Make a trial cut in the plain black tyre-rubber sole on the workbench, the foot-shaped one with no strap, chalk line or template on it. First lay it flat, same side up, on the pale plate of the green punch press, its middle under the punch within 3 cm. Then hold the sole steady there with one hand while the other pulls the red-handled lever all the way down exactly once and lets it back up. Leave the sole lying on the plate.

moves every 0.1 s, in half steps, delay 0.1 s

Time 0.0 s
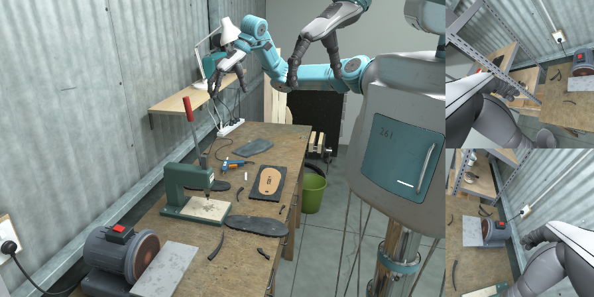C525 R503570511500600500409500458096t515488623i521606624m504606625e558572561 L545538409500600500591500542096t515512623i521394624m504394625e609512363

hold
Rt500499499i500502499
Rt500492497i500509496m500505498
Rt499485492i500520488m500512493
Rt501480487i500523484m500520486
Rt502482486m500515488
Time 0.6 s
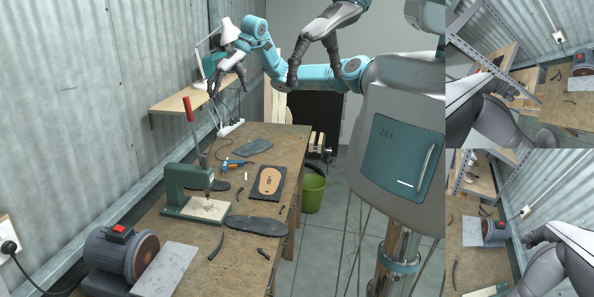C525 R503570511500600500409500458096t515481621i521612622m504611623e558572561 L545538409500600500591500542096t515512623i521394624m504394625e609512363

Rt499490491i500509491m500510492
Rt499496495i500504495m500507494
hold
Rt500499498
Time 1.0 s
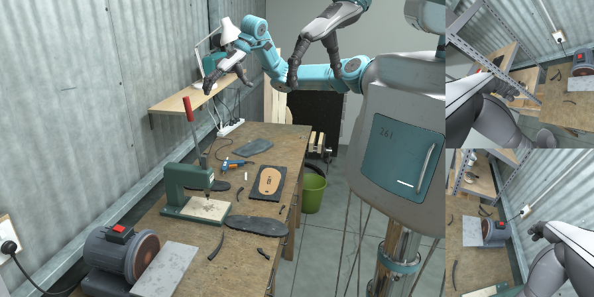C525 R503570511500600500409500458096t515465608i521629608m504627611e558572561 L545538409500600500591500542096t515512623i521394624m504394625e609512363

Lt507496501i500497499m500499500
Lt537474501i501491496m500491499
Lt558443487i503475486m500478495
Lt552417467i505469479m500461482
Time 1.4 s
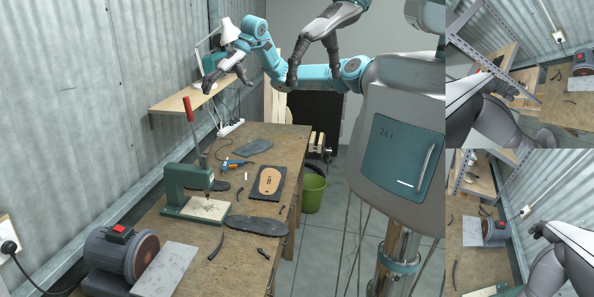C525 R503570511500600500409500458096t515464606i521630607m504630608e558572561 L545538409500600500591500542096t537500625i522390622m504389625e609512363

Lt513410453i505469475m500464479
Lt487435462i503482483m500480487
Li501494493m500490491
Lt486487493i500499498
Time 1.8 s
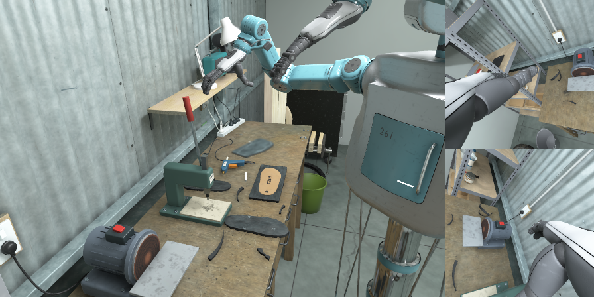C525 R503570511500600500409500458096t515464606i521630607m504630608e558572561 L545538409500600500591500542041t572411583i526358599m504351606e609512363

Lt491495498m500496496
R500504500 L500504500
R500512500e502508502 L500512500t497498500e490524497
R500522500e504516504 L500522500t499499499e482544497
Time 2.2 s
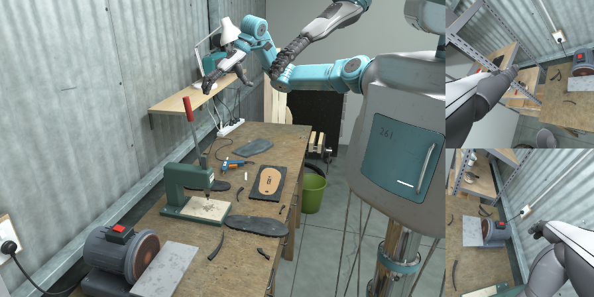C525 R503571511500600500409500458096t515464606i521630607m504630608e559572561 L545539410500600500591500542031t556397576i527357597m504347602e609512363

R500532500e504528504 L498534500e480556498
R498542500e505534506 L498542500t500499499e482560497
R500552500e509538509 L500552500e482566495
R500550500e507538509 L500550500e484562497
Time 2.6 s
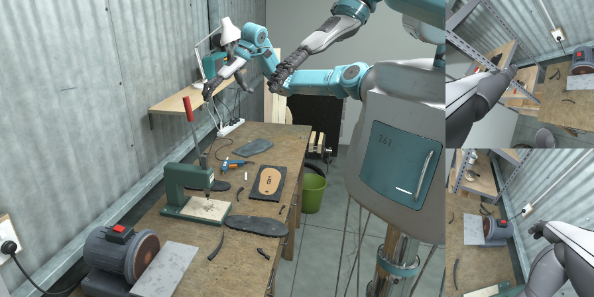C525 R503577511500600500409500458096t515464606i521630607m504630608e560577562 L544545409500600500591500542030t555396575i527357597m504346602e605523362

R500544500e504538504 L500544500e488556499
R500540500e502538502 L500542500t501500500e490552501
R500542500e502538502 L500542500e490552501
R500544500e502540502 L500544500e490552499
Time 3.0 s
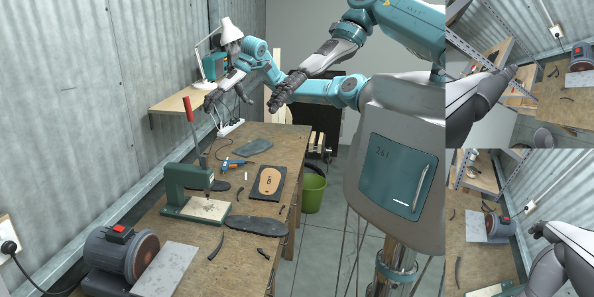C525 R503587511500600500409500458096t515464606i521630607m504630608e561585563 L544556409500600500591500542030t556396574i527357597m504346602e602535362

R500542500e502538502 L500540500t497499500e490550499
R500542500e502536504 L500542500e490550499
R500540500e500536502 L500540500e490550501
R500540500e500538502 L500542500t501500500e490550501
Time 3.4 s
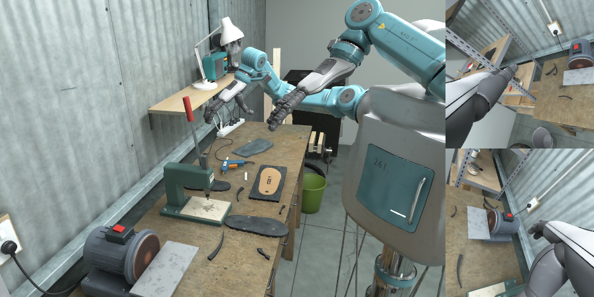C525 R503597511500600500409500458096t515464606i521630607m504630608e561594564 L544565409500600500591500542029t555396574i527357597m504346602e600546362

R500542500e502536502 L498542500e490550501
R500542500e502538502 L498542500e490550501
R500544500e502538502 L500544500t501500500e488552499
R500538500e500534502 L500540500e490548501
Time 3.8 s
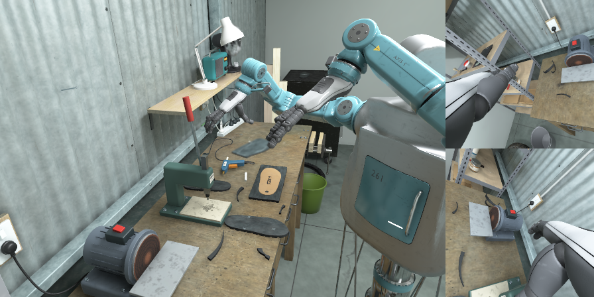C525 R503606511500600500409500458096t515464606i521630607m504630608e561602565 L544574409500600500591500542030t556396574i527357597m504346602e598557362

R500542500e502536502 L500542500e488552501
R500542502e502540502 L500542500t497499500e488552501
R500542502e500540502 L500542500e490548499
R500536500e498536500 L502536500e494540500
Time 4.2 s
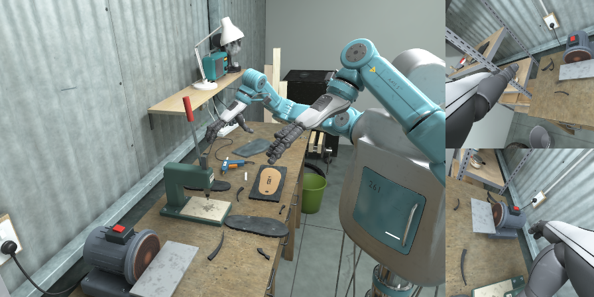C525 R503614511500600500409500458096t515464606i521630607m504630608e562610565 L544583409500600500591500542030t557396574i527357597m504346602e596568362

R502528500e498528502 L502526500t501500500e498530502
R502514500e500514502 L502514500e500518502
Re502500502
R500500500 Lt501500500
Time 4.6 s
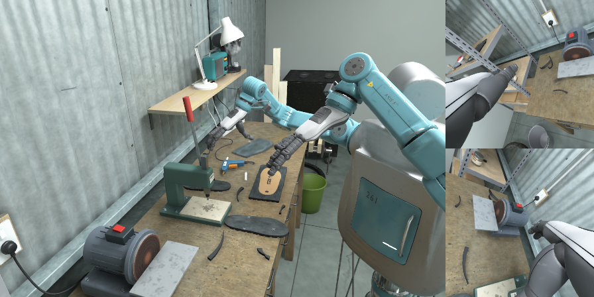C525 R503620511500600500409500458096t515464606i521630607m504630608e562616566 L544588409500600500591500542029t556396574i527357597m504346602e595575362

hold
hold
L498502500t497499500
Rt500502502i500498502m500498502
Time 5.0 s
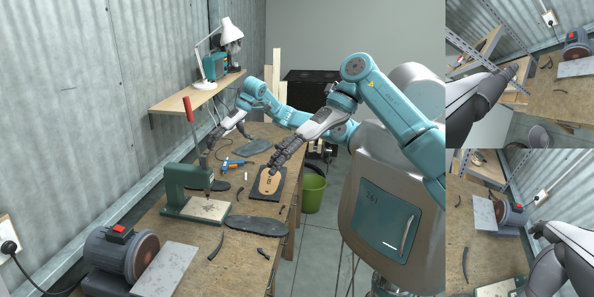C525 R503620511500600500409500458096t515464606i521630607m504630608e562615566 L545588409500600500591500542030t557397574i527357597m504346602e595575362

R506514500500496500500t500507507i500492506m500493506
R512532501502490502500t500512510i500487510m500488510 Lt501500500
R520556502504482504500i500488509m500488509
R528572502504478504500t500509506i500496504m500495504
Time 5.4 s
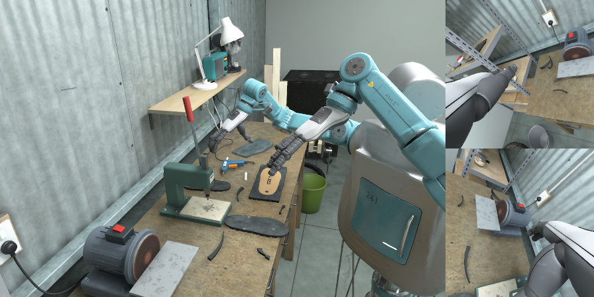C525 R504623511499600500411499455096t515469612i521623612m504624613e562621565 L545588409500600500591500542029t554396574i527357597m504346602e595575362

R536584505504476504500t500504503i500498501m500498501e537598487 Lt501500500
R538590505506472504500t500499499i500497501m500499500e553590492
R540594505505470506500t500492495i500498501m500499501e561588487
R538594503505470506500t500498499m500498502e566586479 L500500500t497499500
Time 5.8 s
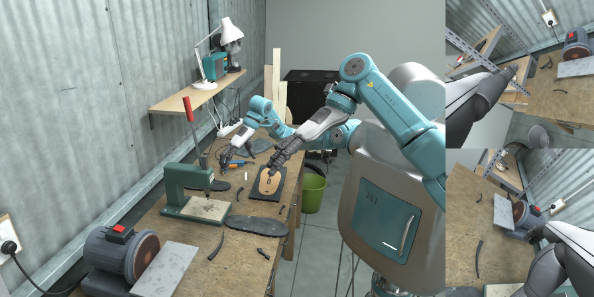C525 R511640512495600502420497440096t515477617i521617617m504618618e568643561 L545588409500600500591500542030t557396574i527357597m504346602e595575362

R538594503506472504500t500503502i500501500m500501500
R538594503506472504500t500511505i500495502m500497501
R538594505505470506500t500500499i500500501m500499500 Lt501500500
R538594505505470506500t500501500i500500501m500499501
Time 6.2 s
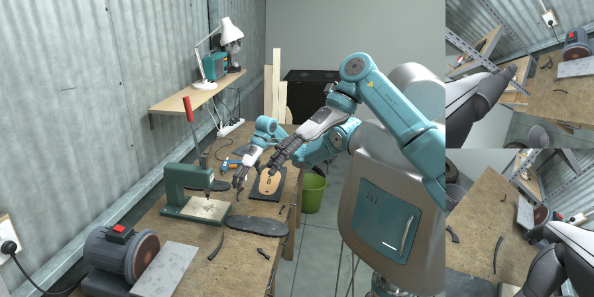C525 R519660513490599504435497424096t515478617i521616618m504617619e584660557 L545588409500600500591500542029t554395574i527357597m504346602e595575362

R538594503506470504500t500505502i500497501m500498501
R536596503506472504500t500499500i500500499m500500501 Lt501500500
R532596505506474504500t502499500i500501499
R526596504506476504500t500497499m500501500
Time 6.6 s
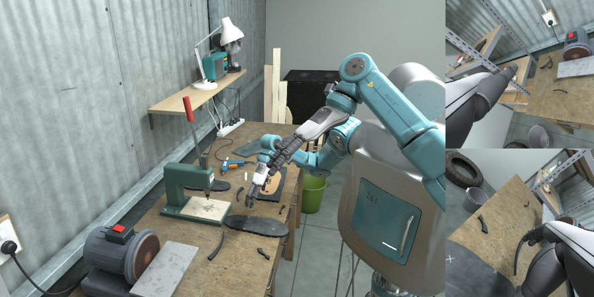C525 R527680513484599505453497412096t515481619i521612620m504615620e602667553 L545588409500600500591500542029t556396574i527357597m504346602e595575362

R518590501504482504500i500501500e546514480 Lt497499500
R510578501502486504500e532514479 Lt496499500
R504558500 Lt497499500
R500540500502496500500 Lt502501500
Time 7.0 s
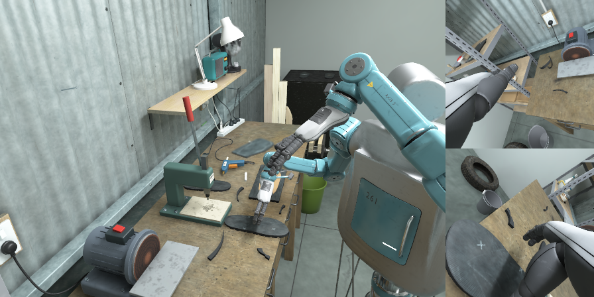C525 R531701514480598505467498406096t515478618i521615618m504616620e613671548 L545588409500600500591500542029t553395574i527357597m504346602e595575362

R500522500 Lt502501500
R500506500500498500500
Lt501500500
hold
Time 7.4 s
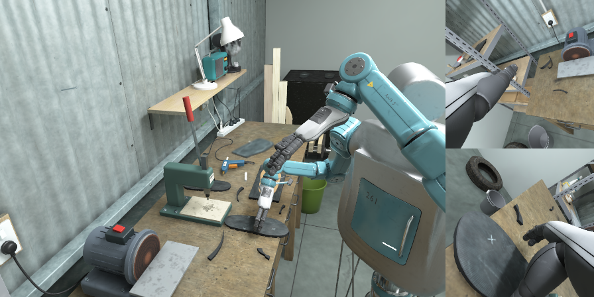C525 R531705514480598505468499405096t515478618i521615619m504616620e613671548 L545588409500600500591500542029t555396574i527357597m504346602e595575362

hold
R494514498
R490526495
R492532497
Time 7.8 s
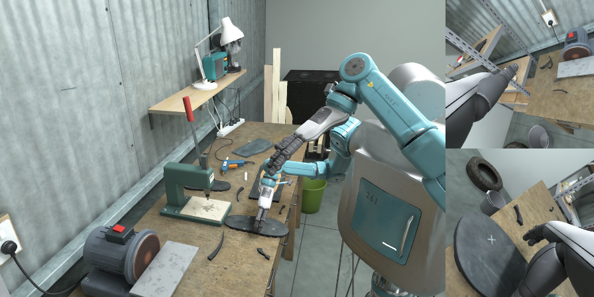C525 R530706514480598505468499405096t515478618i521615619m504616620e613671547 L545588409500600500591500542030t556396574i527357597m504346602e595575362

R496530500
R498526500
R500516500
R500508500
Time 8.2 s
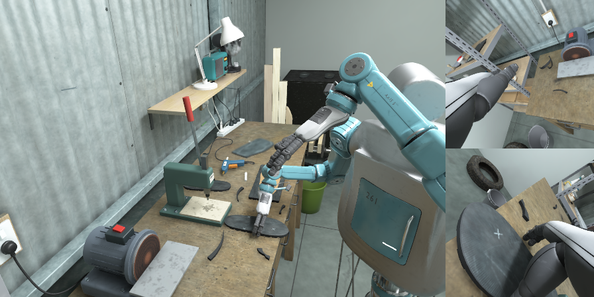C525 R529712513480598505468499405096t515478618i521615619m504616620e612672546 L545588409500600500591500542030t556396574i527357597m504346602e595575362

hold
hold
hold
R498502500t500502501i500499501m500498501
R496504502t500508503i500495502m500496501
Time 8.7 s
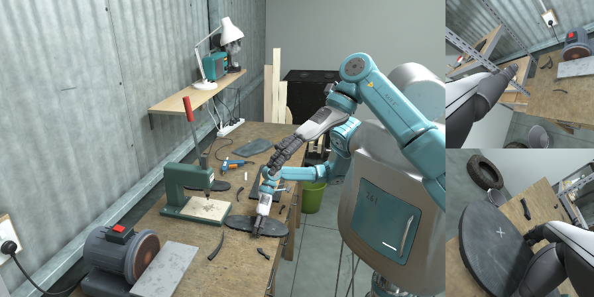C525 R529713513480598505468499405096t515478618i521615619m504616620e613672546 L545588409500600500591500542030t556396574i527357597m504346602e595575362

R496504502t500515505i500490504m500494502
Rt500518505i500488504m500493501
Rm500495501
hold
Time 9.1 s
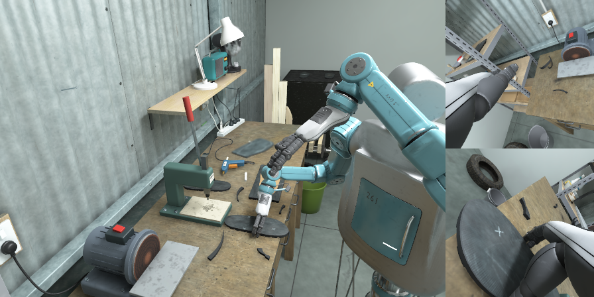C525 R529712514480598506468499405096t514485620i521609621m504610622e612672546 L545588409500600500591500542030t556396574i527357597m504346602e595575362

Rt502509502i500495501
Rt502518504i500489503m500496501
Rt502524504i500485504m500494502
R500506500t502524504i500485504m500494502
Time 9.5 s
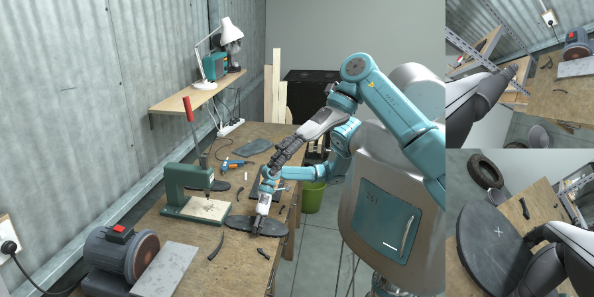C525 R529712514480598506468499405096t513490622i520606622m504606622e612672546 L545588409500600500591500542030t556396574i527357597m504346602e595575362

R500500500t502523503i500485503m500495501
R502486498498502500500t503526503i500482504m500493502
R504468496t503529504i500478506m500488502
R508452499500506502500t502528504
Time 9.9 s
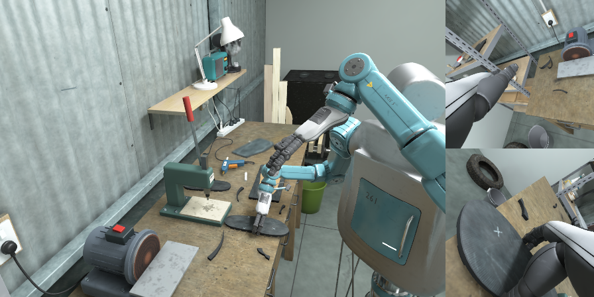C525 R529710514481598506467499406093t514495624i521604623m504603624e612672546 L544589410500600500591500542030t556396574i527357597m504346602e595575362

R510440503500510502500t500527503i499478505e506496502
R507446507500512502500
R503462510500514500500
R503480508500512500500
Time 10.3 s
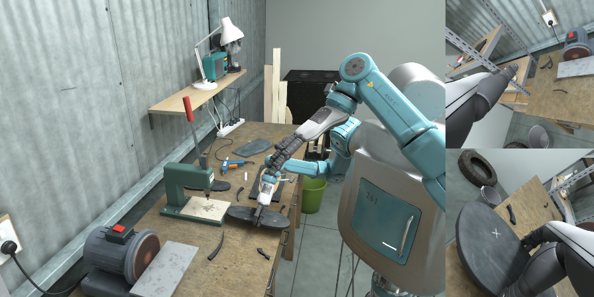C525 R531700514480598507461499408092t514495625i521602625m504600625e613671547 L545588409500600500591500542030t556396574i527357597m504346602e595575362

R502490504
hold
hold
hold
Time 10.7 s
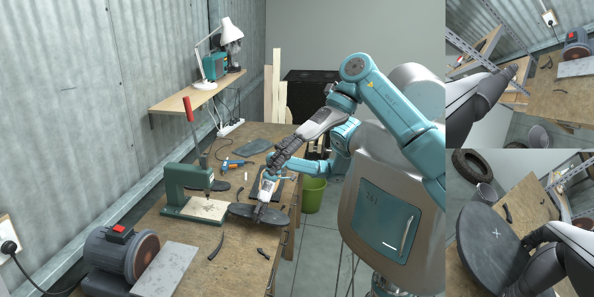C525 R531698515480598508457499410091t514495625i521602625m504600625e614671547 L545588409500600500591500542030t556396574i527357597m504346602e595575362

R492498505502504502500 L498510506500506502500
R483498513502510502500 L497520512502514504500e505506484
R475500516502514502500 L495530516503522508500e510508475
R468500519502516502500t499528503i500480504 L492538519503528510500e513510469
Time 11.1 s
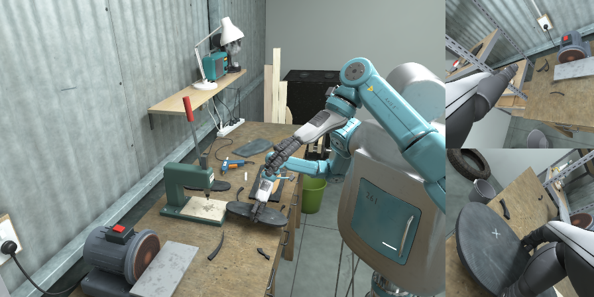C525 R528698518480597510451499413091t514495625i521602625m504600625e613671547 L544592412497600501594503533030t556396574i527357597m504346602e596576359

R464500523502520502500 L492546523503534510500e511518467
R458498529502522502500 L492548527503536510500e505530468
R453498530502524504500 L492550527503536512500
R449498532502526504500t502530503i499482503m500494500 L490550527505536512500
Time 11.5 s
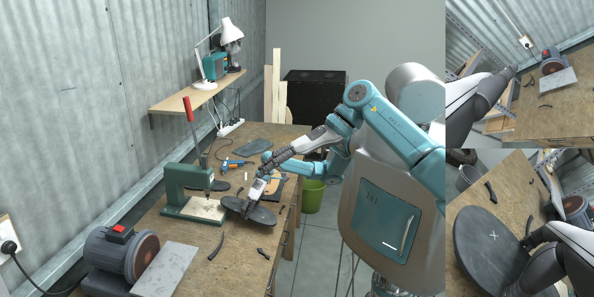C525 R520698523481597514440500420092t512493624i521601626m504599626e609672546 L542601417490599504599509512030t556396574i527357597m504346602e597580354

R449500532504526504500 L490552527505538510500e490568475
R449500532504526504500 L490550525505538510500
R449500530504526504500 L490550525503536512500
R448498528504526504500 L490548525503536512500
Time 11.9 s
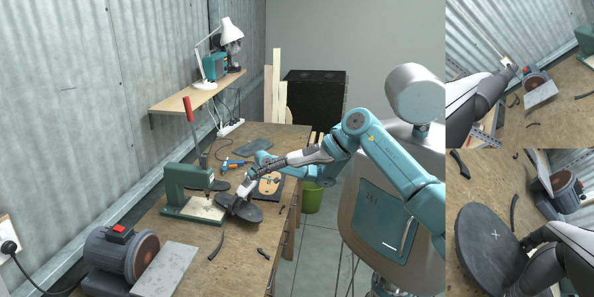C525 R509699530481596519426499433091t513493624i521600626m504598626e602674545 L539611423484598511597517485030t556396574i527357597m504346602e595592349

R446500524504522504500 L492550527505536512500
R443502513504518504500t502527500i499485500m500494500 L490552527505536512500
R442506503506514504500t502512498i500495499m500494500 L488552525503536512500
R444506493508508505500t501472497i501520496m500501500 L488548525503536510500
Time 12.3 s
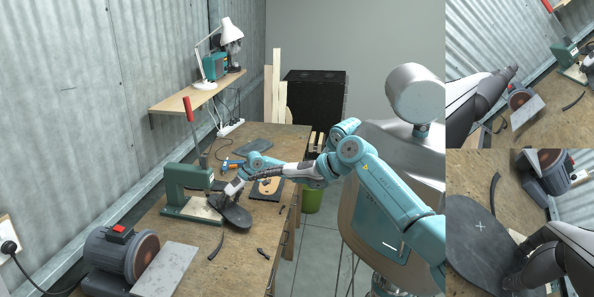C525 R497699534482595524417498445045t515524627i520577629m504591626e593674542 L537622429479596518588527460030t556396574i527357597m504346602e595604346

R514502503498498498500t500474498i501523497m500502500 L502488494500490496500
R536496505t500479498i501514497 L505468484
Rt500494498i500502499
R502500498t500501500i500498500m500498500
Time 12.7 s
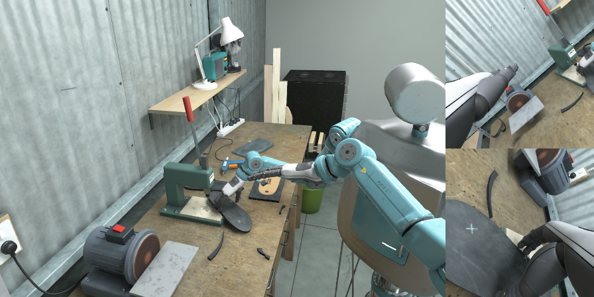C525 R498698534482595524416498445077t515502625i521595626m504592626e592674543 L538622429479596518588526461029t556396574i527357597m504346602e595606346

Rt500506501i500496501m500497500 L494502498500500500500
R498502500500500502500t500506500i500496500m500498499 L498502502
R504500498500498504500t500496499i500505499m500507499 L502506504500504502500
R508502495502496506500t500482496i500517495m500519497 L500512506500510504500
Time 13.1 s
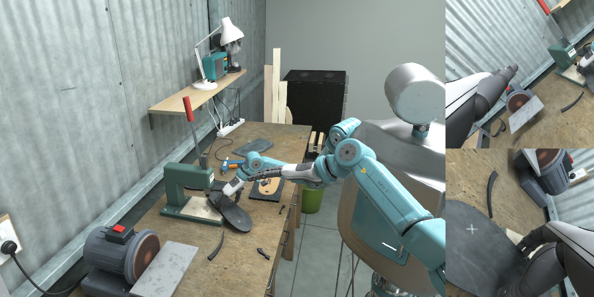C525 R498699534482595524417498445069t516507625i521591626m504590625e592674542 L537622429479596518588527461029t556396574i527357597m504346602e595606346

R509506489501496510500t500476494i500522493m500524495 L493518507502514504500
R509510489501496512500 L493522509502516504500
R511508489501494512500t500488495 L495524514502518506500
R513508489503494512500i500503499 L495528514502520506500
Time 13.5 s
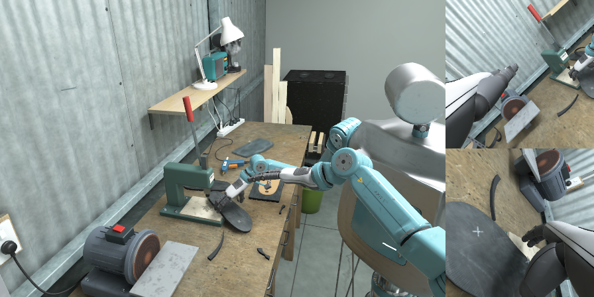C525 R500700532473593524419491442096t515483619i521613619m504614620e599676541 L536627431478595521581530450029t556396574i527357597m504346602e595611345

R511506489501494512500 L493528513502520506500
R509506489501496510500 L493528513503520506500
R507506491501496508500 L493528515503520506500
R507506493501496508500 L493528513502520506500
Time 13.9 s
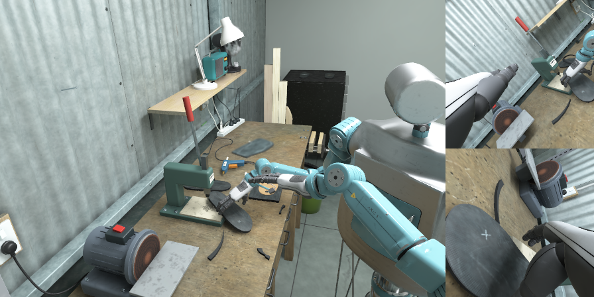C525 R501701530466591524422486439096t516480618i521615619m504615620e603677539 L535632434477594526573534441029t556396574i527357597m504346602e596616345

R502508498 L493528513501520508500
R498512500 L493528513502520506500
R496516502 L493528515502520506500
R496516502 L493528513502520506500
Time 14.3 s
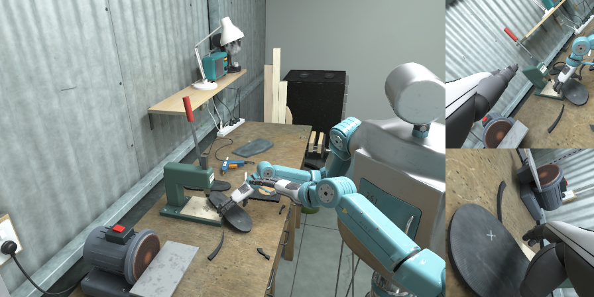C525 R501703529463590524423485438096t516480618i521615619m504615620e606677539 L533639438477592531560538430029t556396574i527357597m504346602e596622347

R498514502 L495524512502518506500e500512504
R498510500 L495518510502514504500
R498508500 L498514506502510502500
R498508500 L498510504502506502500
